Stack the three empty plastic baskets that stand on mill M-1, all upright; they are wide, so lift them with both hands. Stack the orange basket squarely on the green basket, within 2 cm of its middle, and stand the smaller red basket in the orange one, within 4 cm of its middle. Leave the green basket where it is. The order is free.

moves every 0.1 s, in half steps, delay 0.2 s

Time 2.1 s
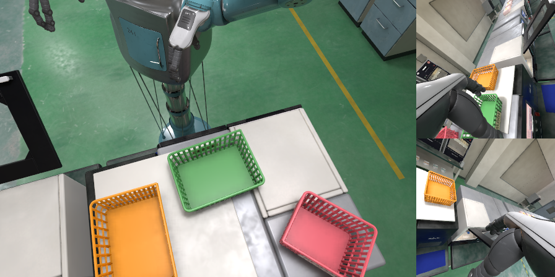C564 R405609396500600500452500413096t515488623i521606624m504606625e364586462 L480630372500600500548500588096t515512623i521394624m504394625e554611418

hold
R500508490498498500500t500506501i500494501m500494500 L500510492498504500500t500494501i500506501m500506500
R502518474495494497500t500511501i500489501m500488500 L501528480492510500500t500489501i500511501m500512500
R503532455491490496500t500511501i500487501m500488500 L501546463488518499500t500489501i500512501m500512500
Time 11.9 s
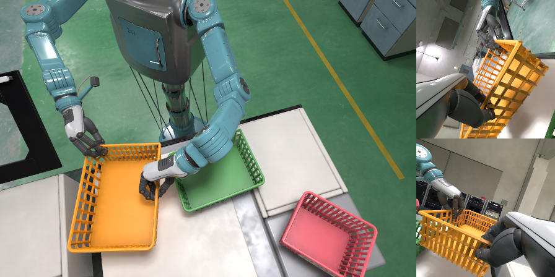C564 R421662324549578460505452412000t516537624i522551626m505550623e361641427 L463662293477588458596527504000t515462624i521450626m503448625e515662369

R580498526500484500500 L593498549502486500500
R580498526500484500500 L593500549502486500500
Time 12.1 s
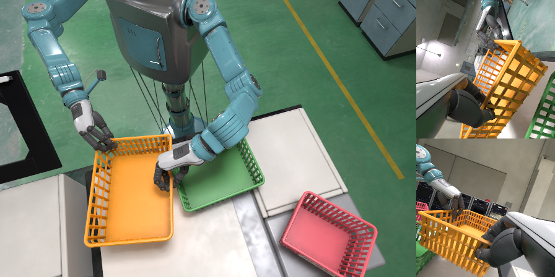C564 R429659326551577462509452413000t516537624i522551626m505550623e363640427 L472659298479588457596527509000t515462624i521450626m503448625e524663373

R580500526500486500500 L593500549502486500500
R580500526498486500500 L591500549500486500500e567506564
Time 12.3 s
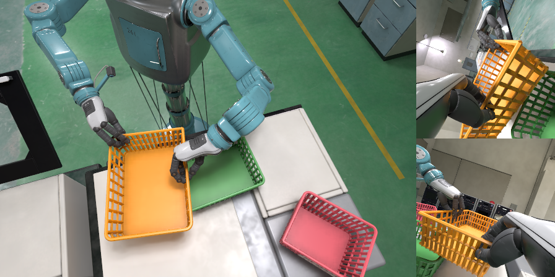C564 R438659329553577465514452414000t516537624i522551626m505550623e366640426 L482659304481588456595528514000t515462624i521450626m503448625e533665378

R578500525498486500500 L587500548500486498500e543522552
R577504523499486498500 L585504548500488498500e523540541
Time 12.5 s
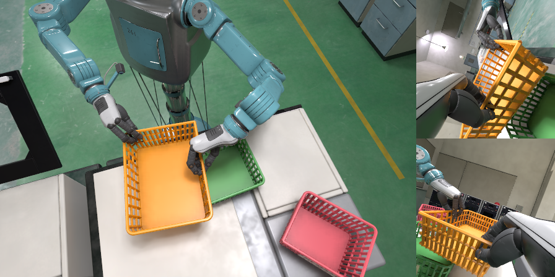C564 R446659332554578468518452414000t516537624i522551626m505550623e370640425 L492659309483588455594528519000t515462624i521450626m503448625e543664386

R575510520500486498500 L584510545502488500500
R569512519500486500500 L577516539502488500500
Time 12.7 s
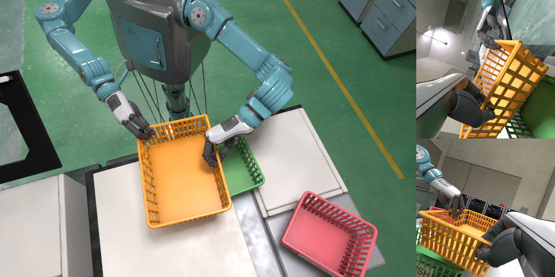C564 R455659335556578471523452416000t516537624i522551626m505550623e374640424 L501659314486588454593528524000t514462624i521450626m503448625e547666391

R558512516498490500500 L564516532502488500500e506532526
R538510511498494500500 L544514523502492499500
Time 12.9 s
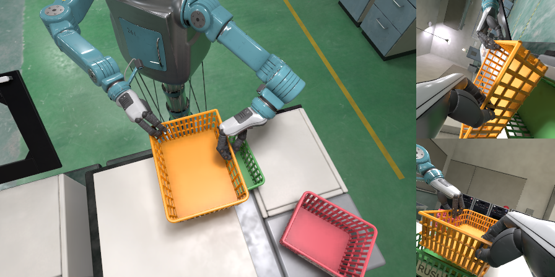C564 R462660337558577474527452417000t516537624i522551626m505550623e379641423 L510659319487587453592528527000t514462624i521450626m503448625e549671395

R517506506 L519508513
L503504503
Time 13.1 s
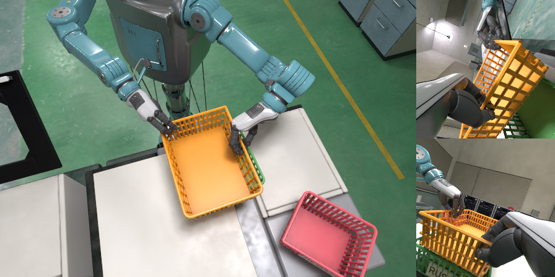C564 R469661339559577476530452418000t516537624i522551626m505550623e383642423 L517661322489587453591528531000t514462624i521450626m503448625e549675398

hold
hold
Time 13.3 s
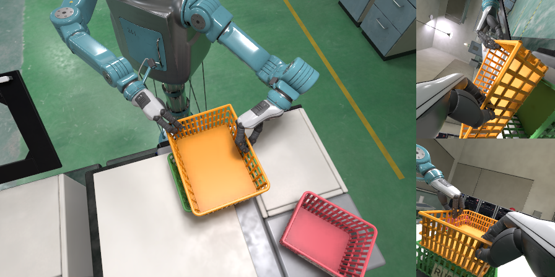C564 R471662340559577476531451418000t516537624i522551626m505550623e385642423 L520662324490588453590527533000t514462624i521450626m503448625e549677399

hold
R501510502 L502510500504500499500
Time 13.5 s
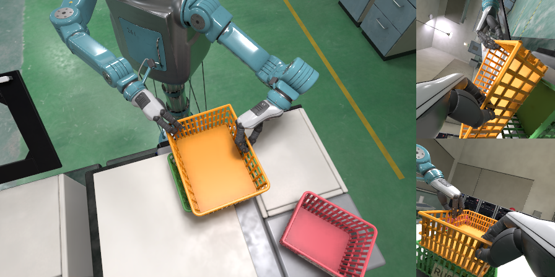C564 R471662340559577476531451418000t516537624i522551626m505550623e385642423 L520662324491588453590527533000t514462624i521450626m503448625e549677399

R503520505t502521492i497482492 L500522498509502498500
R501526502 L500528498508502500500
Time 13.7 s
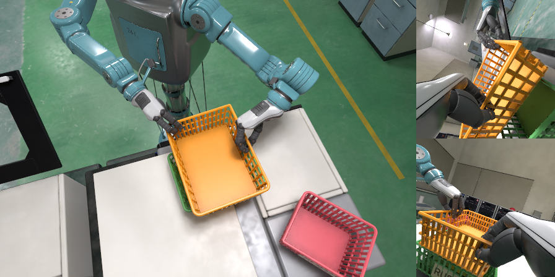C564 R471662340559577476531451418000t516537624i522551626m505550623e385642423 L520662324491588453590527533000t515462624i521450626m503448625e549676399

R500522500 L500526500
R500514500
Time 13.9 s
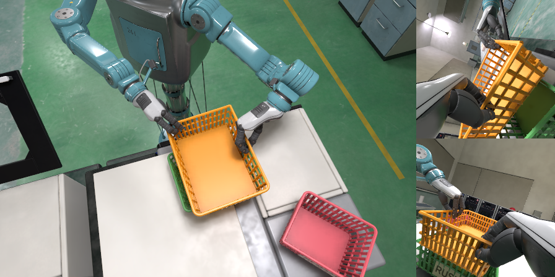C564 R472664341559577476531451418000t516537624i522552626m505550623e385643423 L520664324491589456591526533000t515462624i521450626m503448625e549676399

L500504500
hold
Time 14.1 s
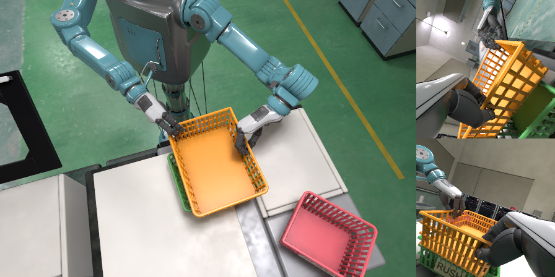C564 R472667340559577476531452418000t516537624i521551626m505550623e384644423 L520667324490590458591525533000t515462624i521450626m503448625e549678399

hold
hold
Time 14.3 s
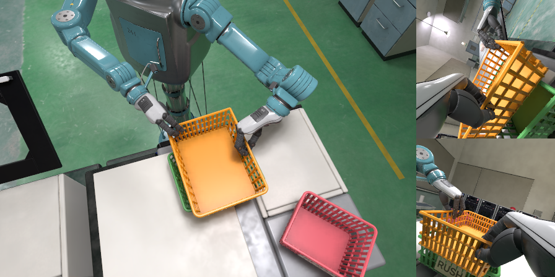C564 R472667341559577476531452418000t516537624i521551626m505550623e384644423 L520667324490590458591525533000t515462624i521450626m503448625e549678399

hold
R500500500500502500500t501511496i499491496m500499499 Lt502483494i499512495m501504498
R500498498t500499500i500499500m500499500 L500498500t499500500i500501500m500501500
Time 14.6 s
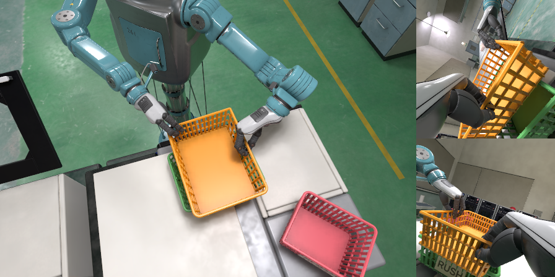C564 R472667341559577477531452418000t516537624i521552626m505550623e384644423 L520667324490590458591525533000t515462624i521450626m503448625e549678399

R500496498i500501500m500501500 Lt500501500i500499500m500499500
R500494500t500499500i500501500m500502500 L500496500t500501500i500499500m500498500
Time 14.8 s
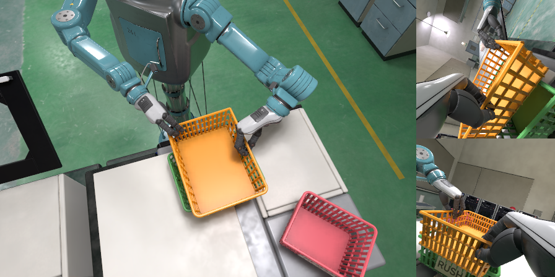C564 R472667341559577476531452418000t516537624i521552626m505550623e384644423 L520667324490590458591525533000t514462624i521449626m504448625e549678399

R500494500t500499500i500504500m500503500 L500494500t500501500i500498500m500498500
R498492500t500499499i500503499m500503500 L500492500t500502499i500494501m500497500
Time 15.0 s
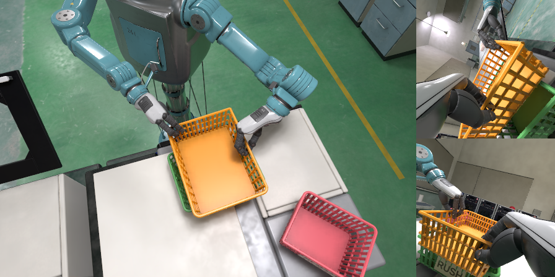C564 R472667340558578476530452418003t516534624i522554627m505551624e385644423 L520667324490590458591525533001t514464625i521449626m504447625e549678399

R498490500t500494499i500514499m500510501 L500492500t500507499i500486499m500492500
R500486500t499487499i500519498m500515501 L500486500t501514499i500478498m500487500
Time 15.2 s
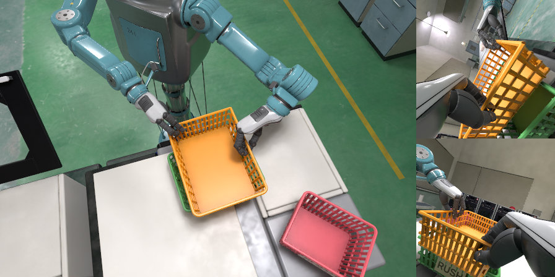C564 R472667341558578476530452418006t516532625i521553626m505552624e385644423 L520667324490590458591525533002t514465625i521449626m504446625e549678399

R501474502t499484500i500520499m500519501 L502470499t501517500i500480499m500484500
R504464507498498500500i500513500m500516501 L510458494500496500500t501514500i500484499m500484500
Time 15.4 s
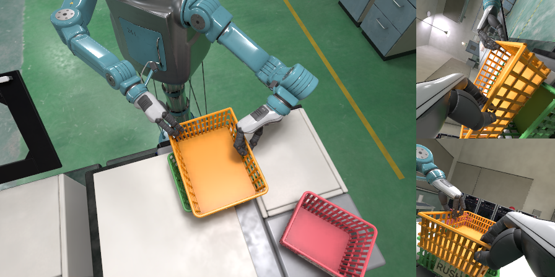C564 R472666340559577476530452418010t516531624i521557626m505556624e385643423 L520666324490590458591525533008t514467624i521445627m504443625e549677399

R516468527494492499500t500495500 L532462479498486500500t500507500i500492500
R532480547491486496500 L557474462498476500500t500502500i500497500
